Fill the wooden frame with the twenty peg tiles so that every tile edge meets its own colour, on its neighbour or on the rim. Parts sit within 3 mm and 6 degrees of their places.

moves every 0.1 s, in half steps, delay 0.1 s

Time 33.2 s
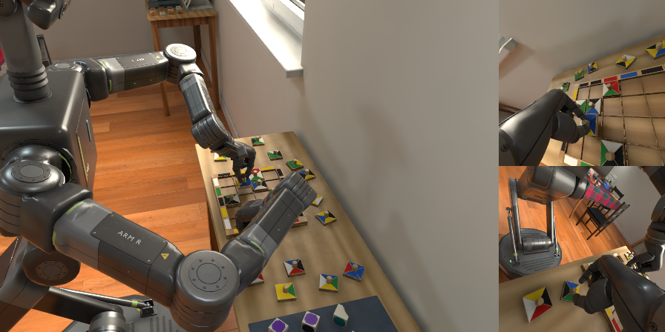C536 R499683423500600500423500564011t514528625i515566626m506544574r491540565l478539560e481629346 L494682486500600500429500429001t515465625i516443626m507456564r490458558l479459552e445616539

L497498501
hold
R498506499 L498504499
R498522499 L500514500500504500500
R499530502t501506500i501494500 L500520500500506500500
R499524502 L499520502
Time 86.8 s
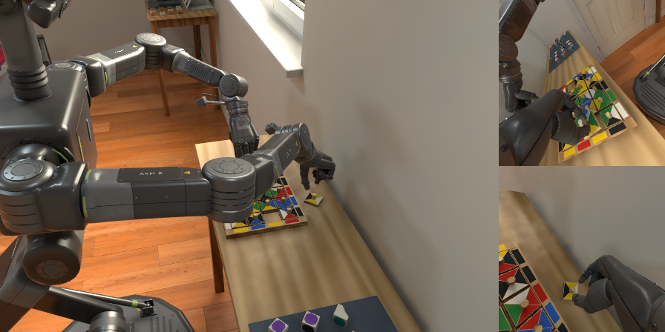C536 R543680475499600500580500560011t515528625i515566625m506543574r490541566l478539559e488616390 L490677499500600500476500597002t515466624i516443626m506455565r490458558l478458552e420613559

R505522498501504498500 L500526491500516500500
R502516496 L500516496501508498500
hold
R499498497
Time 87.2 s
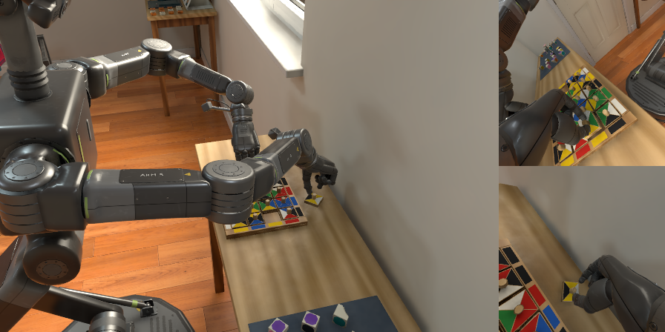C536 R544684475500600500582500558011t515528625i515566625m506543574r490541566l478539559e488618392 L491682498500600500487500599002t515466624i516443626m506455565r490458558l478458552e424617556

hold
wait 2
R498512499 L499508497
R498526499t500505499i499498500 L498520495e507502495
R498530499t500507499i500496500 L498524495
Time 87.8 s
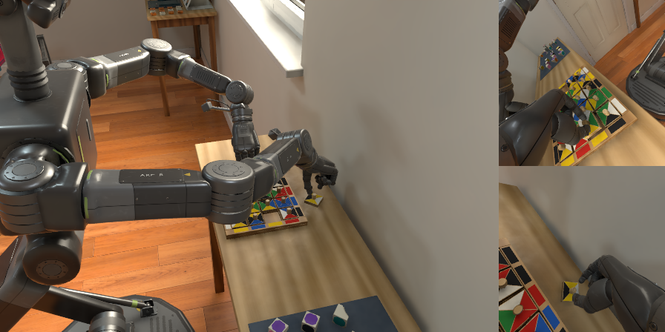C536 R545684475500600500582500558011t515528625i515566625m506543574r490541566l478539559e488619392 L491683498500600500487500599002t515466624i516443626m506455565r490458558l478458552e424617556

R499520497i500496500 L499518497t501494498i501505498
Rt500504500i500495500 L498512499t500498500i500502500
R497500496t500503500i500496500 L499506497t500501500i500499500
Rt500503500i500495500 Lt500502500i500499500
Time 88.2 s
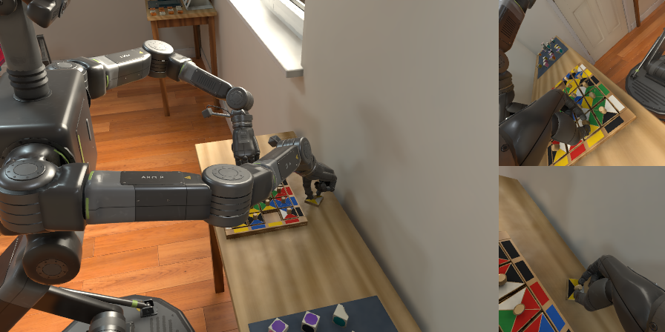C536 R545690475500600500582500558003t515535624i515562625m506543574r490541566l478539559e487622393 L491687497500600500487500599003t515466624i516443626m506455565r490458558l478458552e425618556

Rt500500499i500499500 L499496497t500502500i500498500
R498488499t501504498i501495498m500500499r500500498l501500499 L498486499t500502500i499497500
R496476498500498500500t501506498i501493497m500500497r500500497l501500497 L497476501500498500500t500505500i499493500m500500502r500500501l500501501
R489460492500492500500i501494498 L494462511500490500500t500503500m500501505r500502503l500502504
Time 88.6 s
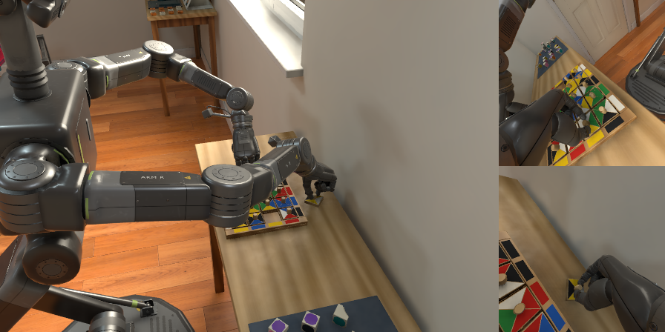C536 R544689475500600500582500558001t515535624i516560626m506544574r490541566l479539559e487622393 L491687497500600500487500599006t515469625i516441626m506455565r490458558l478458552e425618556

R475452482500484500500m500500497r500500497l500500497e511468463 L488454527500478500500m500500504r500503504l500500503
R459452471500472500500m500500497r500500497 L481452553500462500500m500502504r500501505l500500503
R441460462500462500500m500500497r500500497l500500498 L474460574500446500500m500501504r500500504l500500503
R428470453500452500500m500500497r500500497l501501498 L468464594500432500500m500501504r500499503l500500502
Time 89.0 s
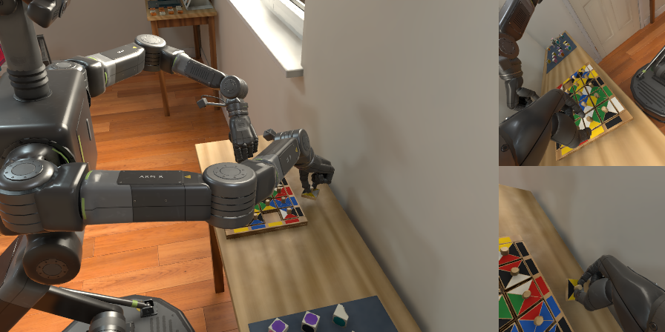C536 R540681472500600500574500567001t515536624i516559625m506544570r490541562l479539555e489616385 L489679504500600500471500596012t515472625i515435626m506456570r490461562l478459555e417614560

R422480447500444500500 L463468603500426500500r500500503l501501503
R422490447501444503500m500500497r500501498l500501498e495498420 L463470603500426500500r500500502e394478521
R424498451501448503500e492502434 L468470594499430502500
R437506460499458502500 L475470577500442500500
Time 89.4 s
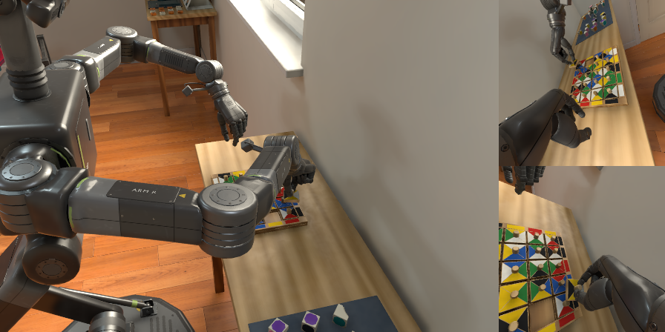C536 R524676462501600500545500589001t515536624i516559625m506544567r490541559l479540553e489614367 L482672525501600500428501569011t515472625i515434626m506457574r490460566l479460559e394609567

R453516468499466502500m500500498r499501499 L480472559502456501500
R470526480499478502500 L487482538502470501500
R482528486502488501500 L493492521500482500500
R490520493502494501500 L496498507
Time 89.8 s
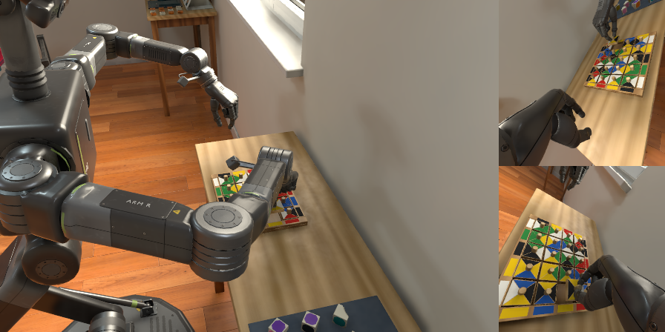C536 R514679455500600500521500598001t515536624i516559625m506544565r490542558l479541552e487617359 L478667538500600500409500541011t515472625i515434626m506457574r490460566l479461559e382608568

hold
L496498498502500501500
hold
hold
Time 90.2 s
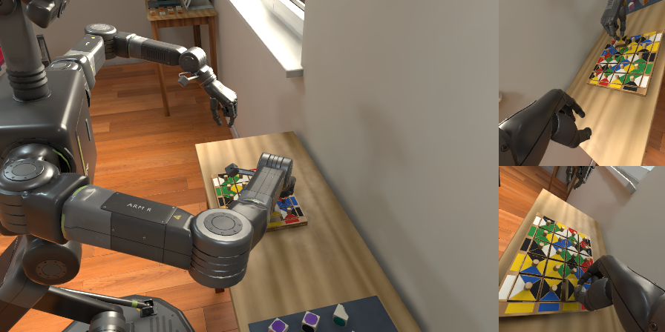C536 R513682455500600500519500598001t515536624i516559625m506544564r490542558l478541552e487619358 L477667540500600500407500537011t515472625i515434626m506457574r490460566l479461559e380608568

R499508497500506500500
R499518497500512500500
R499522497
R499518497500504500500t500505499i500496499
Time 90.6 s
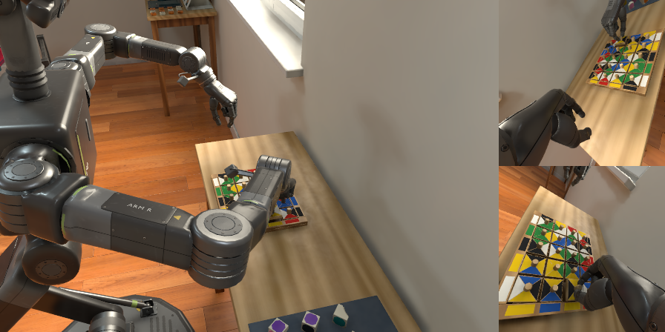C536 R513684455500600500523500597001t515536624i516559625m506544564r490542558l478541552e487619358 L477667540500600500407500537011t515472625i515434626m506457574r490460566l479461559e380608568

R499512497t500502500i500499500
R499506497t500499500i500501500
Rt500498500 L499496497
R498496499t500498500i500502500
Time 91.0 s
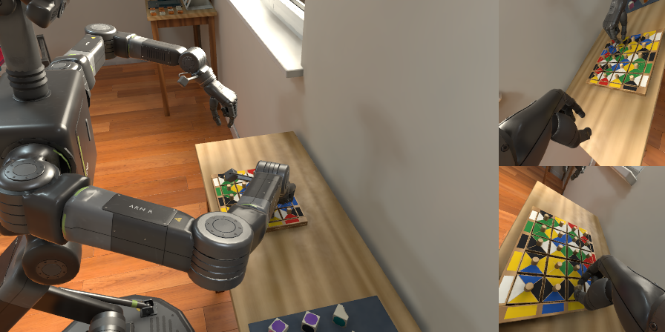C536 R513687454500600500525500597002t515535624i516560626m506544564r490542558l478541552e486621358 L477667540500600500407500538011t515472625i515434626m506457574r490460566l479461559e380608568

R498486499t500497500i500502500
R497476496t500497500i499503500
R498462483500504500500t500496500i499503500m500499504r500498503l500500502e499472481
R496454464500510500500m500500504r501497504l500499503
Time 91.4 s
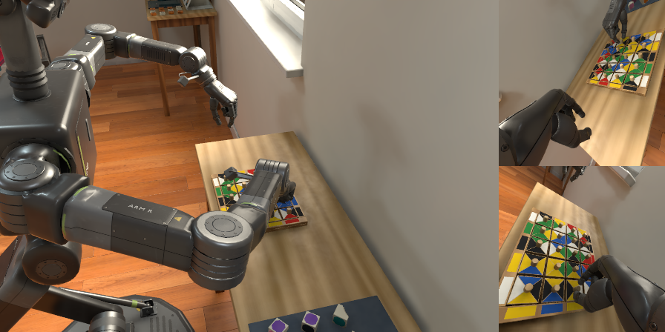C536 R513685454500600500524500597006t515532624i516562625m506544564r490542558l478541552e486620358 L477667540500600500407500538011t515472625i515434626m506457574r490460566l479461559e381608568

R492454439500518500500t500498500m500500504r500499506
R487460414500524500500m500500502
R487464393500532500500t500499500m500500502r500501503l500500502
R483470382500536500500m500500502r500500502
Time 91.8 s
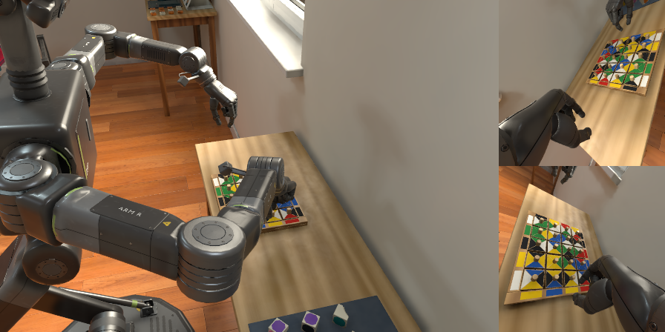C536 R512676443500600500536500593010t515529624i515565626m506543569r490540564l478540555e483613346 L477667540500600500407500538011t515472625i515434626m506457574r490460566l479461559e381608568

R483470382500534500500m500500502e439480402
R485470392500532500500m500500502r500500501l501500502e437482414
R488472412499526502500m500500502e444484431
R491476432499520502500m500500502
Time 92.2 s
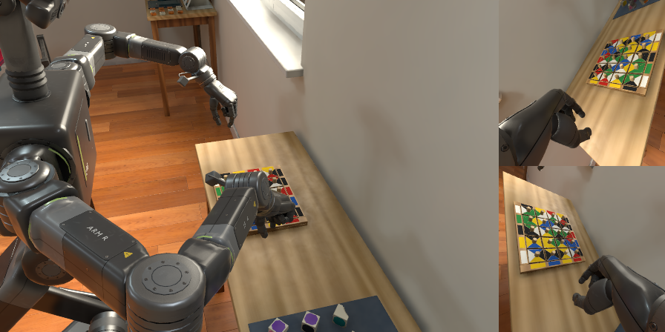C536 R509670419501600501558499581010t515529624i515565626m506543571r490540566l478540557e471610325 L477667539500600500407500537011t515472625i515434626m506457574r490460566l479461559e381608568

R494484456499514502500m500500502l500500501
R498492474m500500502
R499498488500502500500m500501502l500499501
hold
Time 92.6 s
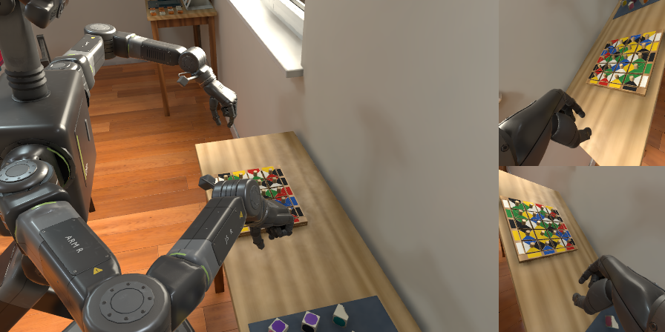C536 R507667408500600500567500575010t515529624i515565625m506543573r490540566l478540559e463608317 L477667539500600500407500537011t515472625i515434626m506457574r490460566l479461559e381608568

hold
hold
hold
hold
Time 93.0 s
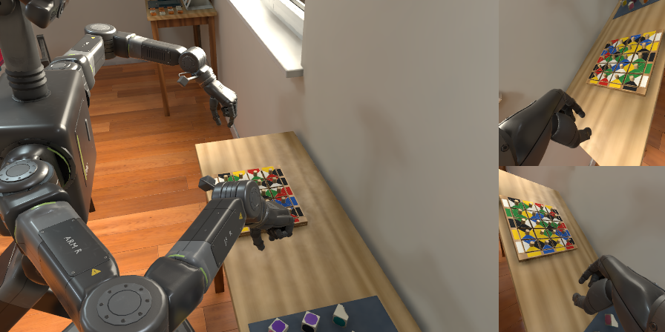C536 R507667408500600500567500574011t515529624i515565625m507544575r490540566l478539560e463609317 L477667539500600500407500538011t515472625i515434626m506457574r490460566l479461559e381608568

hold
hold
hold
hold
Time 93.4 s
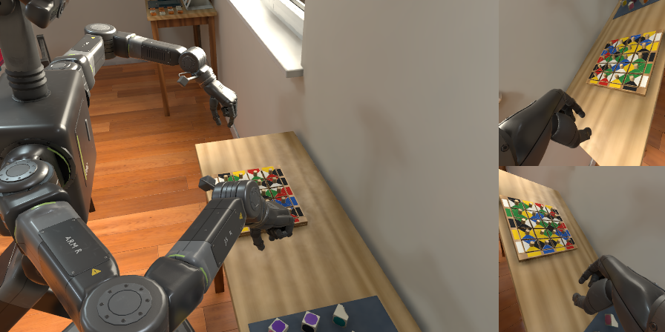C536 R507667408500600500567500574011t515529624i515565625m507544575r490540566l478539560e463608317 L477667539500600500407500538011t515472625i515434626m506457574r490460566l479461559e381608568

done
